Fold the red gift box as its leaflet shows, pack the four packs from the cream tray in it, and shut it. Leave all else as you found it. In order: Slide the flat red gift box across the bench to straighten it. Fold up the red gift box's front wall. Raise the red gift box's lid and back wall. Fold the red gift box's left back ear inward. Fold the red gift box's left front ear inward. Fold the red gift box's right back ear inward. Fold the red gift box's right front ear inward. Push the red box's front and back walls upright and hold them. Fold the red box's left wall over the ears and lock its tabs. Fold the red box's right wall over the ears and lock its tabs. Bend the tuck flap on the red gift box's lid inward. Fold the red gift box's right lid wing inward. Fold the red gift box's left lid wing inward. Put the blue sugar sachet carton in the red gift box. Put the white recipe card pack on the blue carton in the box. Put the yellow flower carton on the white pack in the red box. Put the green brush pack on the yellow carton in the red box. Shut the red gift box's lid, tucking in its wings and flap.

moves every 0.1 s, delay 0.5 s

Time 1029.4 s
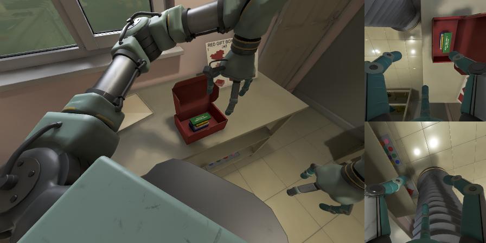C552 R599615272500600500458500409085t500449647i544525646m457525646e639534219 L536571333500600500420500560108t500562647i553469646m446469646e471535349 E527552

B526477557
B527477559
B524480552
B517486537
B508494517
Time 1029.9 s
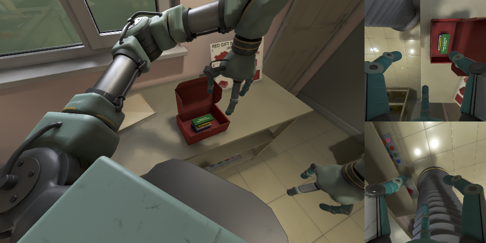C552 R600615273500600501458501409085t500450647i544525646m457525646e641534220 L537571334500600500420500560108t500562647i553469646m446469646e473535350 E527552

hold
hold
hold
hold
hold
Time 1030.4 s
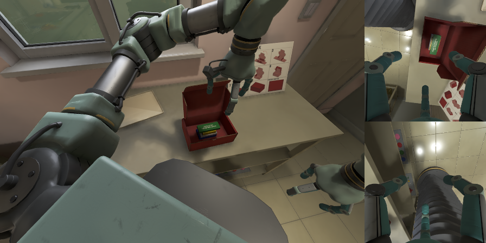C552 R598616272499600500458500409085t500449647i544525646m457525646e637534218 L535571333500600500420500560108t500562647i553469646m446469646e469535348 E527552

hold
hold
hold
hold
hold
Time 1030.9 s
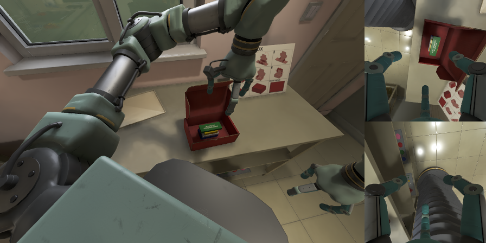C552 R599615272500600500458500409085t500449647i544525646m457525646e639534219 L536571334500600500420500560108t500562647i553469646m446469646e472535349 E527552

hold
hold
R493500517500493501500t500492500i507505500m492504500 L493499521500496500500
R487500534501485501500t500483500i515509500m485508500 L487498542500491500500
R481501550501479502500t500483500i516510500m483509500 L482498561500488500500
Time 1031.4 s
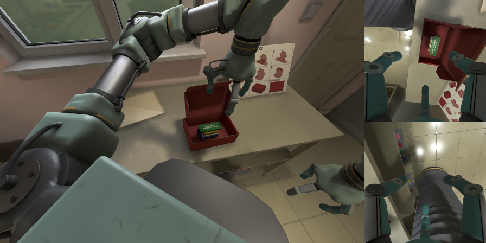C552 R599615272500600500458500409085t500449647i544525646m457525646e639534219 L536571333500600500420500560108t500562647i553469646m446469646e471535349 E527552

R479501558501476502500t500487500 L480499570500486499500
R478501560501475503500 L480499572500486500500
R479501559501475503500i502501500 L480499572501485500500
R479502559502475503500 L481498571501485500500
R479502558502475503500t500501499 L481498570501486500500
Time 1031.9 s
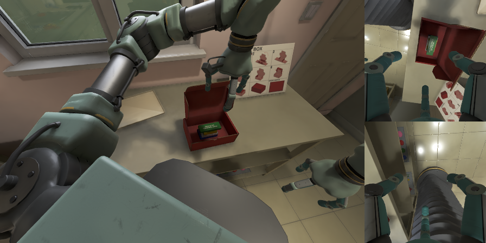C552 R597616278499600501465500406108t500437647i554531647m447531647e638534223 L534571340500600500417500556108t500562647i553469646m446469646e469534350 E527552

R479502559502475503500 L482503565501487500500
R479501559502475503500 L483510557501489500500
R479501559502475503500 L488519542
R479501559502475503500 L491524526501496500500
R480502559502475503500 L495520513
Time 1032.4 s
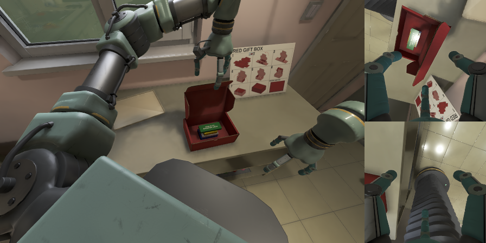C552 R589617302495600500500500400126t500429647i561536647m439535646e631533248 L527571369500600499408500538108t500562647i553469646m446469646e462531350 E527552

R480502559501475503500
R480502559502475503500
R479501559502475503500
R479501558502475503500
R480501555502476503500 L500499498
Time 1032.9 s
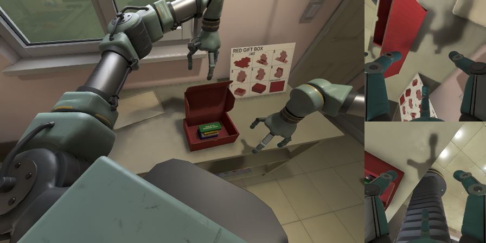C552 R581618324491600499533502405126t500429646i561536647m439535646e620535267 L523578385500600499404500529108t500562647i553469646m446469646e464534350 E527552

R485501540502482502500
R491500523
R496499509501495500500
hold
hold
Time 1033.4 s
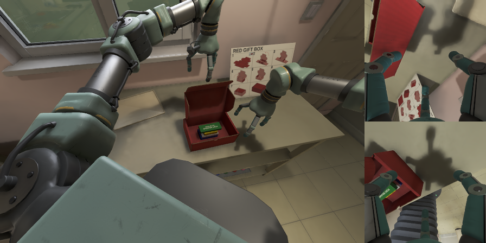C552 R574619347487599497561505421126t500429646i561536647m439535646e603541284 L523579386500600500404500529108t500562647i553469646m446469646e463535350 E527552

hold
hold
hold
hold
hold
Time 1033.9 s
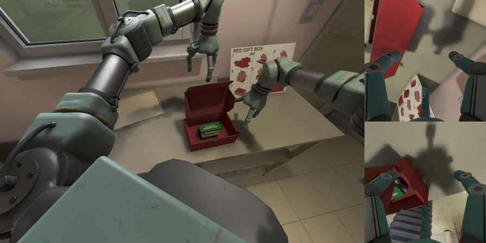C552 R571619353487599496568507427126t500429646i561536647m439535646e596543289 L523579386500600500404500529108t500562647i553469646m446469646e463535350 E527552

L501499497
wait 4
R498503498 L501502496
R495508497 L501505494
R494512497 L501509494
R495514497 L500512495
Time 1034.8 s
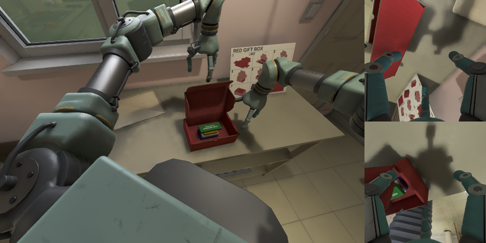C552 R572619353487599496568507427126t500429646i561536647m439535646e596543288 L523579386500600500404500529108t500562647i553469646m446469646e464535350 E527552

R497514497 L500513497
R498514498 L500513497
R499513498t500499501 L501510495
R499511498 L501507492
R499510497 L503504486
Rm501500501 L504502480
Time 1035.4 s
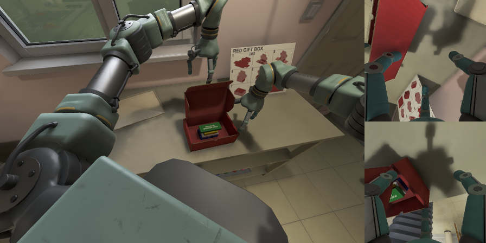C552 R570623353487599496568506427126t500430646i561536647m439535646e596545289 L523583385500600500404500529108t500562647i553469646m446469646e463537350 E527552

Rt500499500 L507503470
Rm502501501 L510504460
L512508452i501500500e499517501
L512511449
L511516452i502499501
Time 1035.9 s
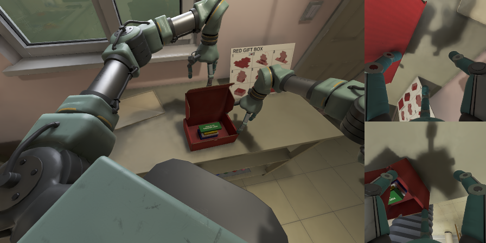C552 R570625354485599497568508427126t500429647i561536647m438535646e596547290 L524586382500600500404500529107t500562647i553469646m446469646e462540351 E527552

Rm502502502 L510518456
L509520461
Rm503502502 L509520465
Rm503502501 L508521466
L508521469
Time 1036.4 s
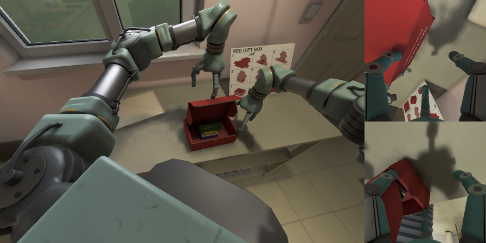C552 R570625354485599497568508427126t500429647i561536647m438535646e596547290 L528588366500600500404500529107t500562647i553469646m446469646e461545352 E527552

Rt500498499 L505516477
L503510486i501499499
hold
hold
Rt500498500
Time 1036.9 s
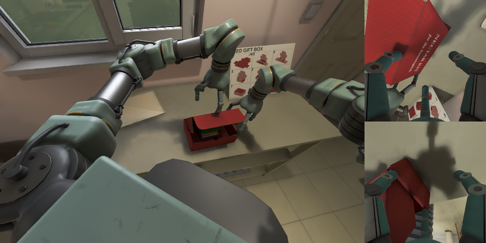C552 R570625354485599496568508427126t500430647i561536647m438535647e596547290 L531596352500600500404500529108t500562647i554469647m446469646e463553352 E527552

Rm503502500 Li501499500
hold
L501498495
Rm503503501 L502497491
Rt500498501 L503497488
L503501487498500499500
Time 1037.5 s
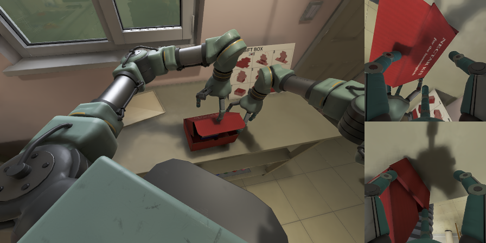C552 R570625354485599496568507427126t500429646i561536647m438535647e595548290 L532599349500600500404500529108t500562647i554469646m446469646e464555351 E527552

L502514491490500497500
L501527496481500496500
R499510498m504503501 L499530503
L498526508490500498500
L497521511i499501501
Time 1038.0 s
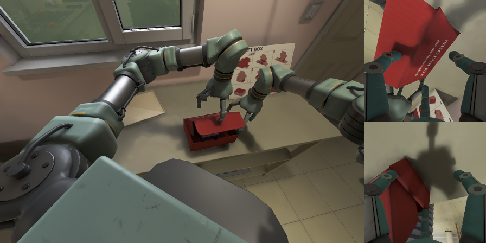C552 R570625354485599496568508427126t500429647i561536647m438535646e596547290 L533598346500600500404500529108t500562647i554468646m446469646e465555351 E527552

Rt500497499 L497519513499500499500i497502501
L497517511501500500500i495503501
L497516509502500500500i493505501
L498511506503500501500i491506502
Li489507502
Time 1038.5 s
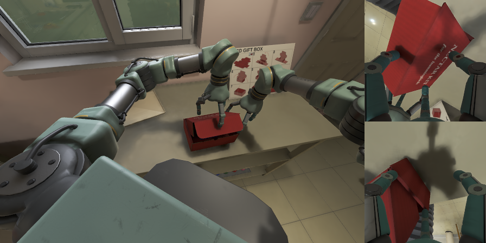C552 R570625354484599497567508427126t500429647i561536647m438535646e596548290 L533607346504599483404508528111t500562647i558466646m446469646e463564351 E527552

Li488508502
L499502502i486509502
Li485510502
Rm504503502 Li485510502
Rt500499500 Li485510502
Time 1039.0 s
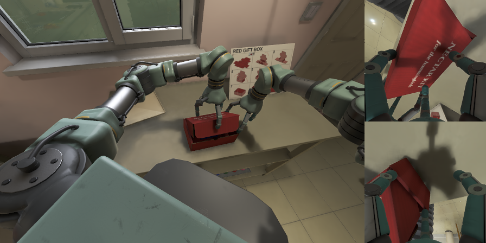C552 R570625354485599496567508426126t500429647i561536647m438535646e595548290 L532612349504599483404508528113t500562647i561465645m446469646e462567351 E527552

Li485509501
Li486509501
hold
Rm505503501 Li488508501
hold
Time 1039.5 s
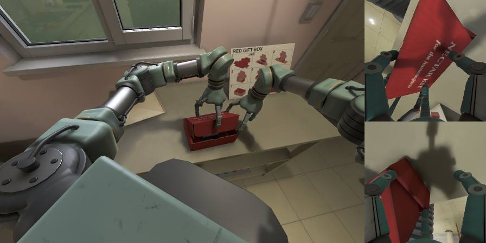C552 R570625354485599496567507426127t500428646i561536647m438535647e595548291 L532613349504599484404508528110t500562647i556468646m446469646e462567350 E527552

L500504498500499500500
Rt500500501m505503500 L501507495i489507501
Rt500500501 L501510493502499500500
L501509492505500501500i492505501
Rm505503501 L501509492508500502500i493504501
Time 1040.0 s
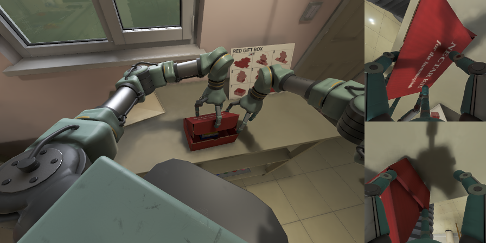C552 R570625354485599496567507426127t500428646i561536647m438535647e595548291 L532613349503599484404508528107t500562647i553469646m446469646e462567350 E527552

Rt500500499 L502509491510500502500i494503501
L502509491511500502500m502499501
L502508490511500502500i495503500
L501507492509500502500t500499500i495502500
Rt500500501
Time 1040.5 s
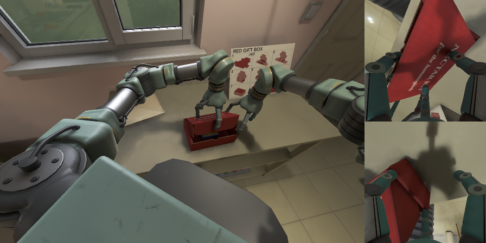C552 R570625354485599497567508426127t500429647i561536647m438536646e596548290 L533615347503599486404507528106t500562647i550472647m445469646e462569350 E527552

Rm506502502 Li496502500m503498500
Li496502500m504498500
Rt500500501 Lt500498500i496501499
Lm505497500
Rm506501501
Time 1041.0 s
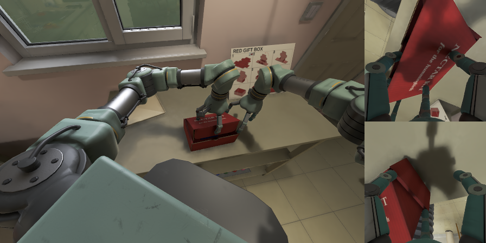C552 R570625354485599496567507426127t500429646i561536647m438536646e596548290 L533617345501600500404500529107t500563647i551471648m444470647e464568350 E527552

Lt500497500i495502500
Lm506497500
Lm506497501
L500501497500499500500
Rm507501502 L501503495505499502500t500497501m507497501
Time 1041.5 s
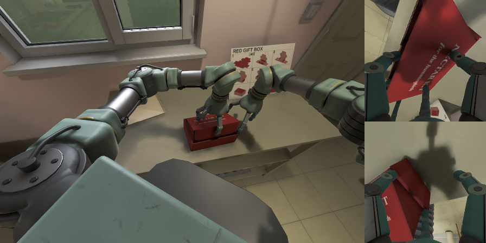C552 R570625354484599496567508426127t500429647i561536647m438536647e596548290 L533617345500600502404499529109t500563646i554469646m444470646e464568350 E527552

L502505492509500503500e510493500
Rm507500502 L504504485t500497501e513490500
Rt500500499 L505503478504500501500i494502501e511492500
L506503473498500500500t500496500m508498500e511501498
L507505471494500499500
L507507471491500498500i502499500
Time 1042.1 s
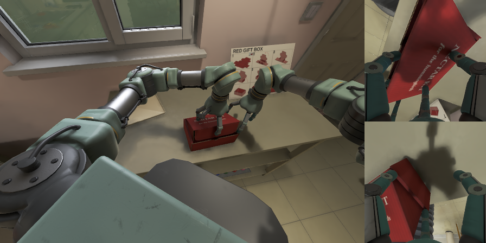C552 R570625354484599496567508426127t500429647i561536647m438536646e596548290 L533618344499600505404498528109t500563646i554469646m445469647e465568350 E527552

Rt500501501m507500502 L507509471490501498500t500500501i504499499m505500500
L505511475491501498500t500502500m504501501
L504511479492500499500t500502500i503499500m502501501
Rm507499502 L503512485494500499500t500501499m501501501
L502512490m501501501
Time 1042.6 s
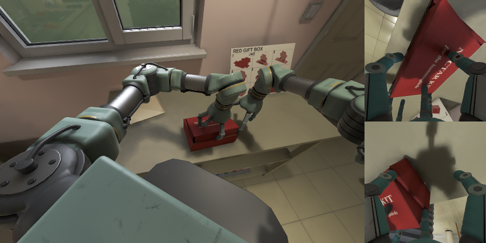C552 R570625354485599496567507426127t500429646i561536647m438536646e595548290 L535619337499600508404496528103t500559647i549471647m448467646e469567349 E527552

Rt500502501 L501509495m501502500
L501506498m500502500
hold
Rt500502501 L499504499
Lt500500501m500500501
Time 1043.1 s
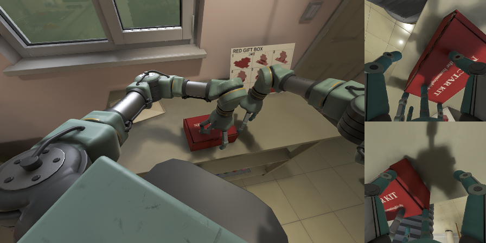C552 R570625354485599496567507426127t500428646i561536647m438536647e595548290 L537623329501600498404502528107t500562647i554469647m449468647e469574348 E527552

hold
Lm499500501
Rt500503501 Lm499500500
R499508497 L499503499
R499503497 L499497499m498499500
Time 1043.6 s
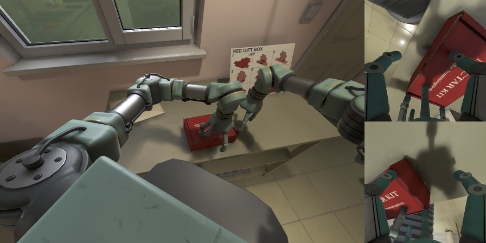C552 R570625354485599496567507426127t500428647i561536647m438536647e595548291 L538625328502600497404502528107t500562646i554469647m448470647e470575348 E527552

R500498497 L498490499
R500491498 L494482498
R503485499m507499501 L486475496
R511480502 L468472489
R520477505t500499499m497500499 L450471483
R527478508m494501499 L437472480
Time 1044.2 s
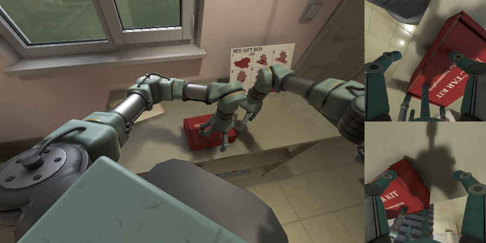C552 R570625354485599496567507426126t500428647i561536647m439536647e596547290 L537624328501600497404502528108t500562647i554469647m447469647e470574347 E527552

R532479510t500498499 L431472479
R534480511 L429472479
R535481511m498500499 L429472478
R535480511 L428472477
R533482510 L433474478
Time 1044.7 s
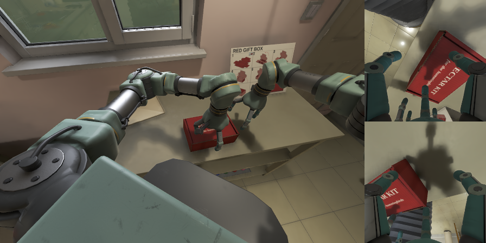C552 R575619355487599497568507427123t500430647i561536647m442535647e596543289 L525615324501600497404502528108t500562647i554469647m446469647e460569349 E527552

R523486506 L451481484
hold
hold
hold
L500499498
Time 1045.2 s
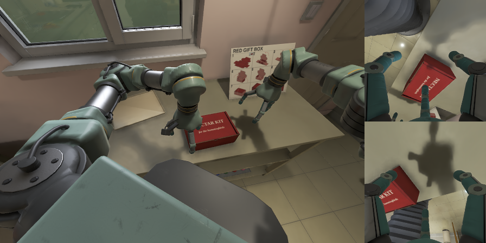C552 R588612360487599496568507427126t500429646i561536647m439536646e591543291 L499604316502600497404503528108t500562647i554469647m446469647e438564349 E527552

hold
hold
hold
hold
hold
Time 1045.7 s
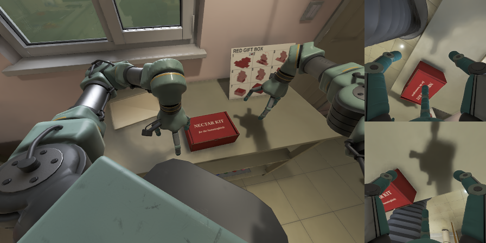C552 R591611361487599496568507427126t500429646i561536647m438536646e588545293 L492602314501600496404502528108t500562647i554469647m446469647e433563348 E527552

R500499496
hold
hold
hold
hold
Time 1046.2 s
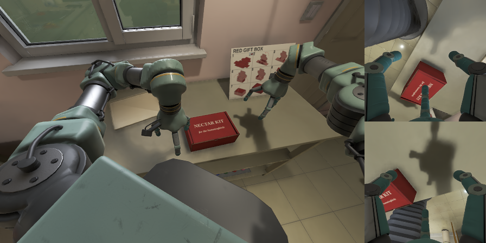C552 R591611361487599496568506427126t500429646i561536647m438536646e588545293 L492602314501600496404502528108t500562647i554469647m446469647e433563348 E527552

hold
hold
hold
hold
hold
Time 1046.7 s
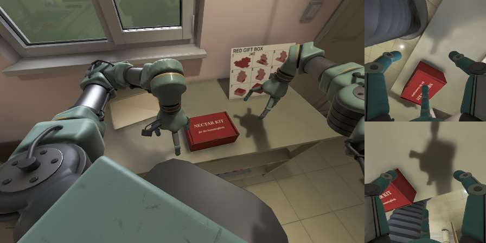C552 R591611361487599496568506427126t500429646i561536647m438536646e588545293 L492602314501600496404502528108t500562647i554469647m446469647e433563348 E527552

done
